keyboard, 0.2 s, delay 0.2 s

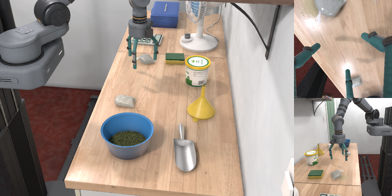R -32 805 1423, 0 100 -1, 98 1 21, 128. Camera 881, 0 58 81, 100 0 0

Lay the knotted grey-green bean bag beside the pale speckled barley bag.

> d10 f1 w40 q3
